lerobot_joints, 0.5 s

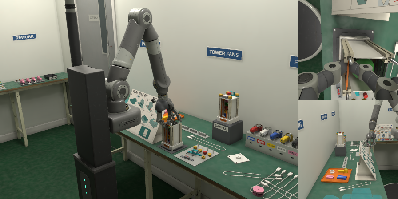R joints -4 24 0 141 5 10 -6, 426 36 165, 12 3 -99, 99 1 12, 0, tips 0 -13 176, 30 94 176, 0 8 178, -30 95 176. Torso joints 865. Base. Camera -709 -1259 881, 59 75 -31, 78 -63 -4
{"j1.pos": -4.1, "j2.pos": 23.9, "j3.pos": 0.4, "j4.pos": 140.8, "j5.pos": 5.4, "j6.pos": 9.9, "j7.pos": -6.5, "grip.pos": 0, "thumb_x.pos": 0.0, "thumb_y.pos": -12.7, "thumb_z.pos": 175.8, "index_x.pos": 30.3, "index_y.pos": 94.0, "index_z.pos": 176.0, "middle_x.pos": 0.0, "middle_y.pos": 8.0, "middle_z.pos": 177.8, "ring_x.pos": -30.3, "ring_y.pos": 95.1, "ring_z.pos": 175.9, "t1.pos": 864.9, "forward.pos": 0.0, "left.pos": 0.0, "turn_left.pos": 0.0}

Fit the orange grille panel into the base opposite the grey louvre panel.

{"j1.pos": -4.1, "j2.pos": 23.9, "j3.pos": 0.4, "j4.pos": 140.7, "j5.pos": 5.4, "j6.pos": 10.0, "j7.pos": -6.5, "grip.pos": 8, "thumb_x.pos": 0.0, "thumb_y.pos": -18.9, "thumb_z.pos": 176.0, "index_x.pos": 30.3, "index_y.pos": 108.0, "index_z.pos": 169.0, "middle_x.pos": 0.0, "middle_y.pos": 16.7, "middle_z.pos": 178.2, "ring_x.pos": -30.3, "ring_y.pos": 109.0, "ring_z.pos": 168.9, "t1.pos": 864.9, "forward.pos": -0.2, "left.pos": 0.0, "turn_left.pos": 0.0}
